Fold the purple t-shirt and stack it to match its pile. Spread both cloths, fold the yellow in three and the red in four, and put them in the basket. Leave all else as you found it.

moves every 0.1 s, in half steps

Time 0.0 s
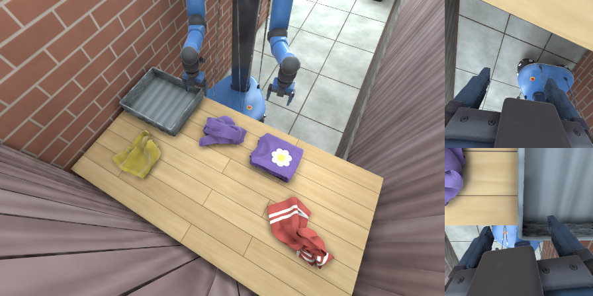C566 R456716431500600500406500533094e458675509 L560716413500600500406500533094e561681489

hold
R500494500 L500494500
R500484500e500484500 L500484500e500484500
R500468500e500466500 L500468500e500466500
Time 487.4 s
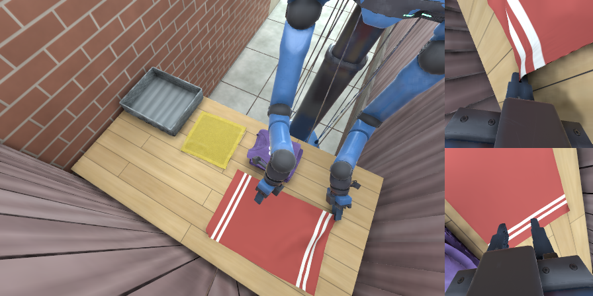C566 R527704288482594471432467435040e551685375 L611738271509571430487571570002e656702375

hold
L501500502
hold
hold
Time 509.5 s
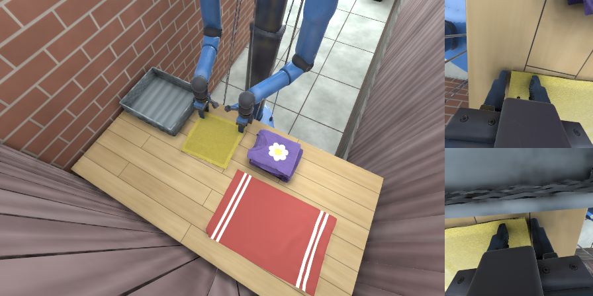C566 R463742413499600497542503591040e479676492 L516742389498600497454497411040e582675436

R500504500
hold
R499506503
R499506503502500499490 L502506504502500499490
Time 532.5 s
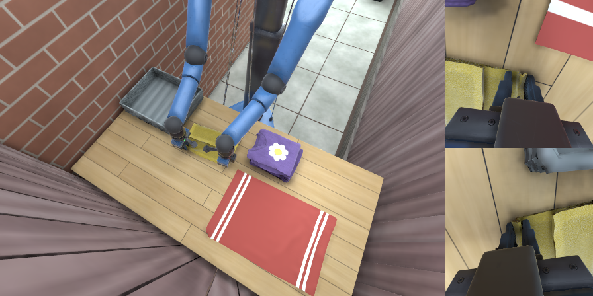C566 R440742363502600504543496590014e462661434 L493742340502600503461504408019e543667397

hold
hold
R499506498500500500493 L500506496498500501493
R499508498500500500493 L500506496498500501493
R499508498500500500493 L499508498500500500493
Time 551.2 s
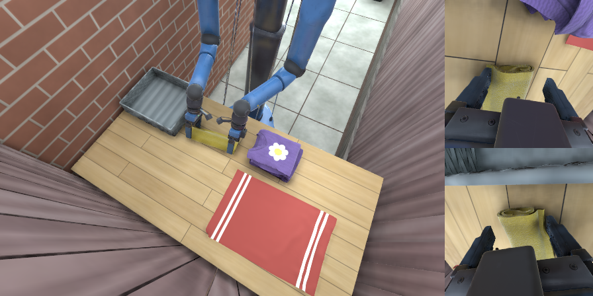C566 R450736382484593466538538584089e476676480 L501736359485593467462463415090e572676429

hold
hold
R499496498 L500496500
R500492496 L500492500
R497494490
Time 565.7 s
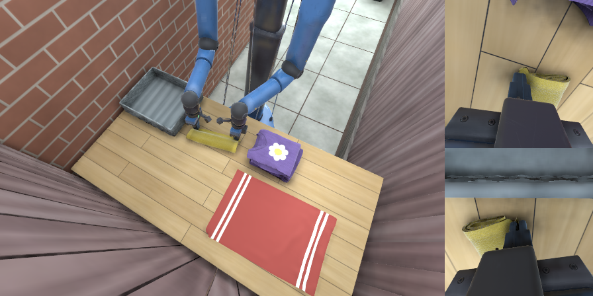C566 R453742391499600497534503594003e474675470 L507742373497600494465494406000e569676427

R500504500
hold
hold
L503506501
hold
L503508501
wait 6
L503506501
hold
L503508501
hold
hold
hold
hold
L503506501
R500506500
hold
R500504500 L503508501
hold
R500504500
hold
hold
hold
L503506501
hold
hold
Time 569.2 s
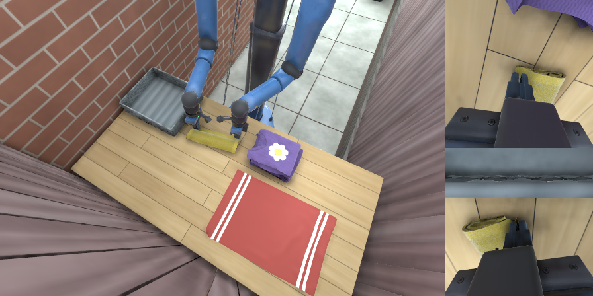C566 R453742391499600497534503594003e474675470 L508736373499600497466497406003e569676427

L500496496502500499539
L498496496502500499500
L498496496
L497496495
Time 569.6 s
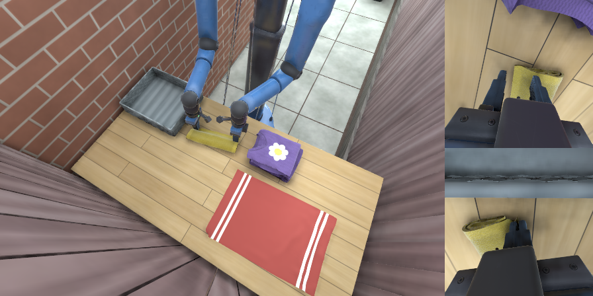C566 R453742391499600497534503594003e474675470 L507735372500600499466499406042e568676426

hold
hold
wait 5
L497508499500500500496
L496516500499498498500
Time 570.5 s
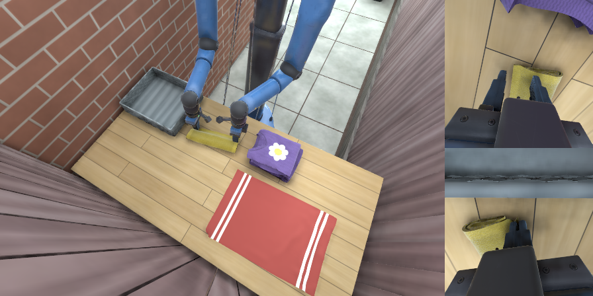C566 R453742391499600497534503594003e474675470 L507735372500600499466499406042e568676425

L495520498
L495520498498498501500
L497520499
L497518499
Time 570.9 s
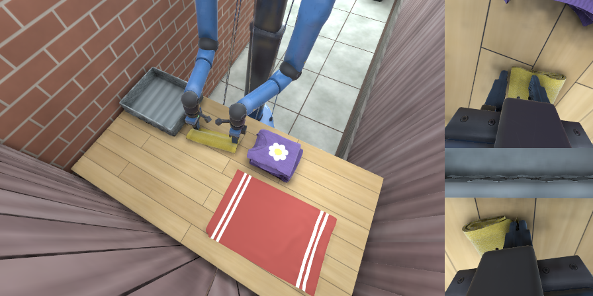C566 R453742391499600497534503594003e474675470 L506740372500600497467498405038e567676425

L497512499
hold
L500506500500500500500
hold
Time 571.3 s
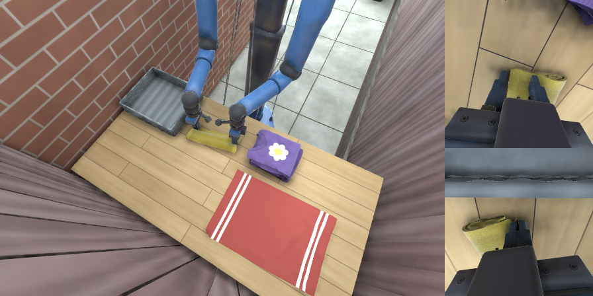C566 R453742391499600497534503594003e474675470 L506741372500600497468497405038e567676425

hold
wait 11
L500504500502500499493
hold
hold
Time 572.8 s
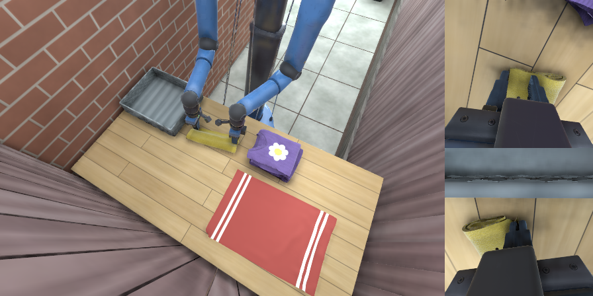C566 R453742391499600497534503594003e474675470 L506741372500600496468496405031e567676425

hold
L501506502503500501490
L502506504503500501490
L502506504
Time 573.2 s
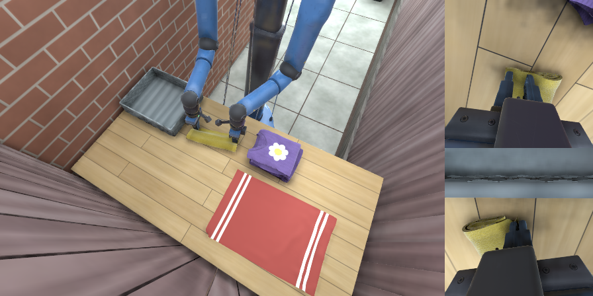C566 R453742391499600497534503594003e474675470 L506741372499600496468496405021e567676425

hold
L502506504502500499492
L502508504
L502508504502500499493
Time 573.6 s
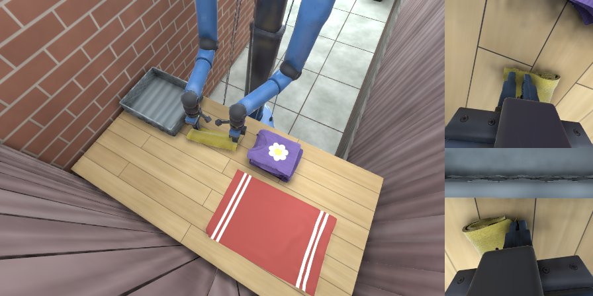C566 R453742391499600497534503594003e474675470 L505741372499600496468496405007e567676425

L502506504504500498493
L504508503504502498495
hold
hold
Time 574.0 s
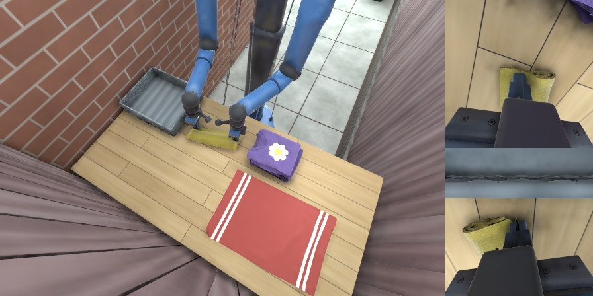C566 R453742391499600497534503594003e474675470 L505741371499600497467497406000e567676425

L502506504
hold
hold
L501490502500500500510
L503480505497500499500
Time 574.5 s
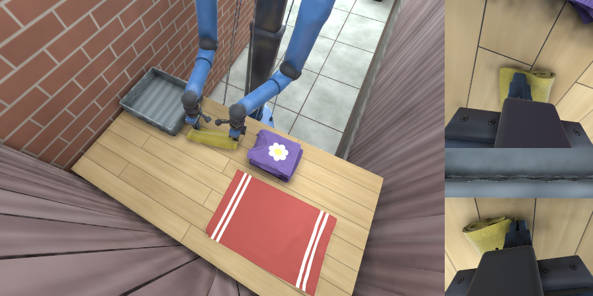C566 R453742391499600497534503594003e474675470 L505740372499600497468497405000e567676425

L503476505496500500500
L502474504496500502540
L503484505495498503500
L503494510492498502500
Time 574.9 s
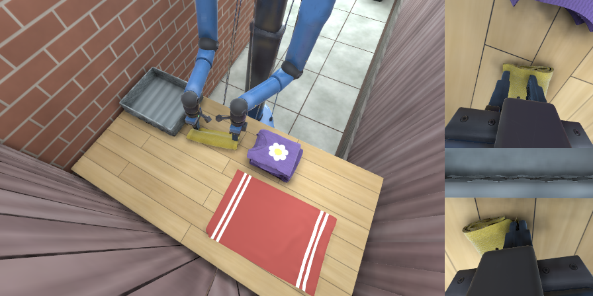C566 R453742391499600497534503594003e474675470 L506735373498600493468493406038e570676427

L504500512492498502500
L504500512495496503500
L505500513495496503500
L502500512492498502500
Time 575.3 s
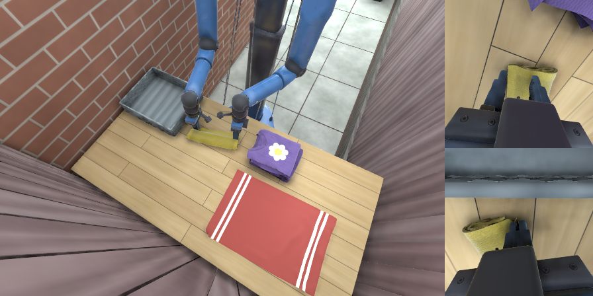C566 R453742391499600497534503594003e474675470 L507735376496599488471487405040e574676430

hold
L501500502
L500500500
hold
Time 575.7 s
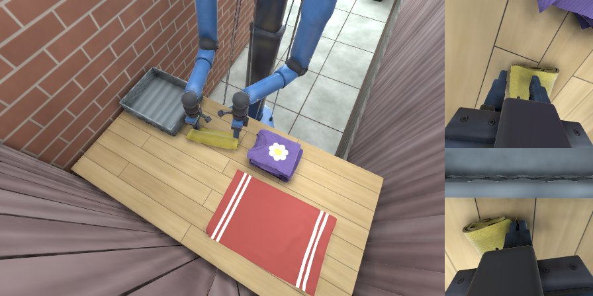C566 R453742391499600497534503594003e474675470 L507735377496599485471485406040e575676431

L499502498500498500497
L497512499500496500500
L497522499500494500500
L495526498500494500500
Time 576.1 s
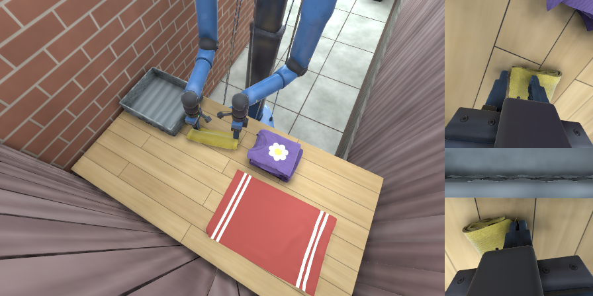C566 R453742391499600497534503594003e474675470 L507738377497599485474485405037e575676431

L494522497501494502500
L496514497
hold
hold
hold
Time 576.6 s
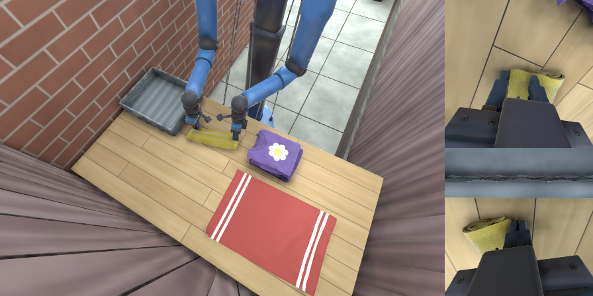C566 R453742391499600497534503594003e474675470 L506740376496599485476485404037e574676430

hold
L500502500
L500504500
hold
L499504498
hold
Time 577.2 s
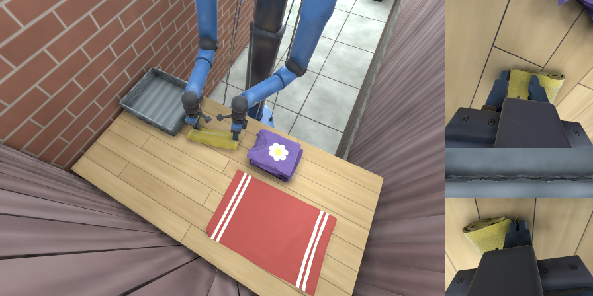C566 R453742391499600497534503594003e474675470 L506741376496599485476485404037e574676430

L500504500
L500504500
hold
L499506498
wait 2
L500504500500500500490
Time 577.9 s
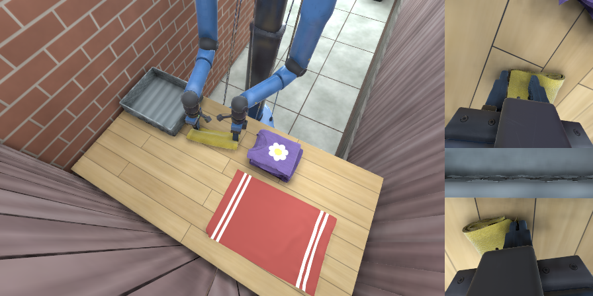C566 R453742391499600497534503594003e474675470 L506741376496599485476485404037e574676430

L500506500500500500490
L500506500502500499490
L500506500502500499500
L503506501502500499494
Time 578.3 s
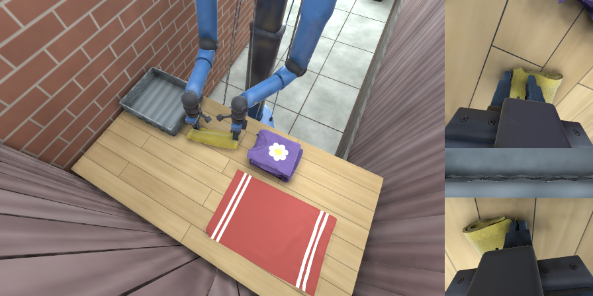C566 R453742391499600497534503594003e474675470 L506741376496599484477484404027e574676430

L503506501
hold
hold
L501508502
hold
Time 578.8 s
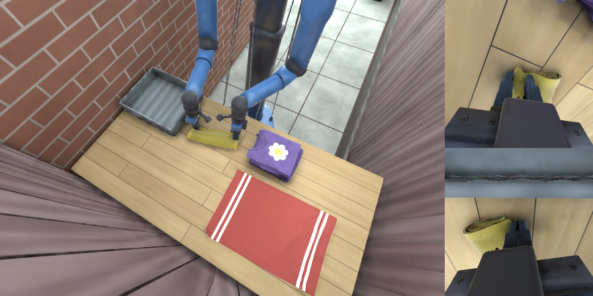C566 R453742391499600497534503594003e474675470 L506741376496599484477484404022e574676430

L503508501502500499492
hold
L502508504502500499492
L504508503502500499493
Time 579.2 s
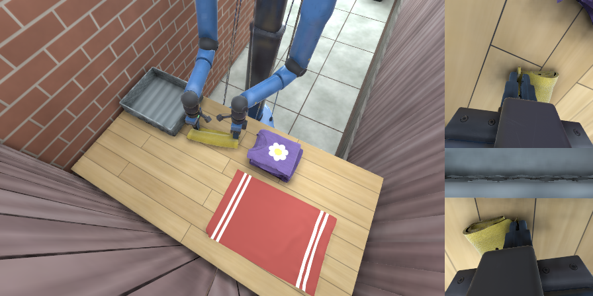C566 R453742391499600497534503594003e474675470 L506741376496599484477483404006e574676430

L503508501502500499495
hold
hold
L503506501
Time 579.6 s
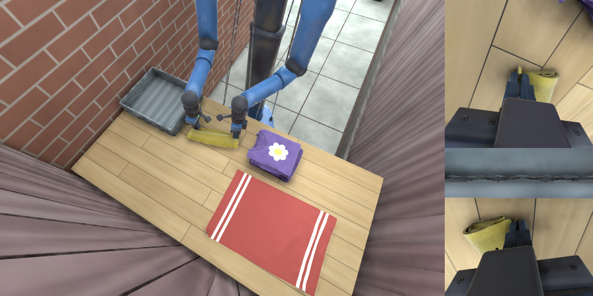C566 R453742391499600497534503594003e474675470 L506741376496599484477484404003e574676430

hold
hold
L502508499
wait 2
R499494498495498503500 L501496497504502498500
R498482496488496504500 L501486497505504497500
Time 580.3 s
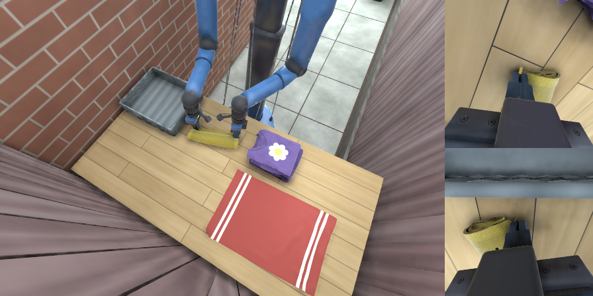C566 R453741391499600496534504594003e474676471 L506741376496599484476484404003e574676430

R500474496486496503500 L500478496504506498500
R500472496488496502500 L499474494502506499500
R499474494492498502500 L498476492
R496476488495500503500 L496476488
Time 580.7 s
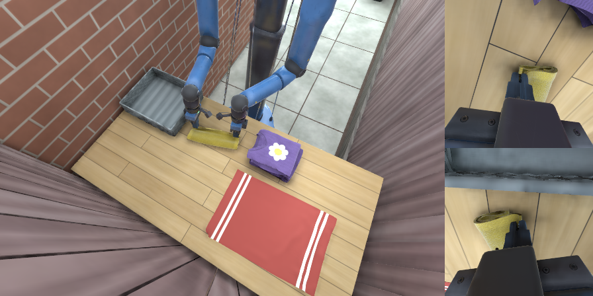C566 R453735390496599486531514594002e475676475 L506736375496599487473486405003e573676429

R497478486496500502500 L497478486497500499500
R497478486 L497478486
R495478487498500501500 L496478488497500499500
R495478487496500502500 L495478487498500501500
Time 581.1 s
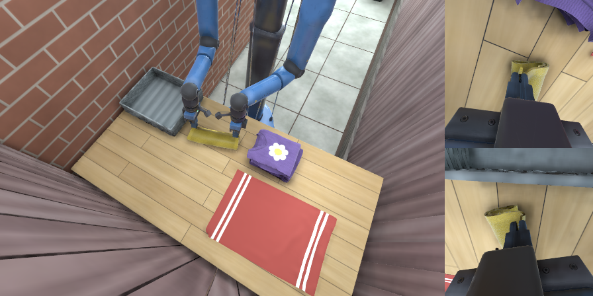C566 R452730387495599484531516594002e475676473 L505731372496599485473485405003e571676428

R495478482 L495480482498500501500
R495480478 L495480478
R494482476 L494482476
R494484476 L494482476
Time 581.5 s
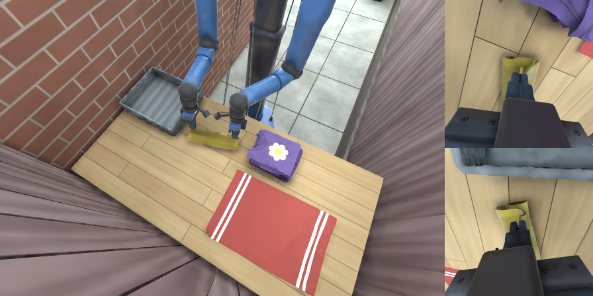C566 R451726382495598483530517594002e473675469 L504726367496599484473484405003e568676426

R494484476 L494482476
R493482474 L492482477
R492486477502500499500 L492488477502500499500
R492492477505500497500 L494494476504500498500
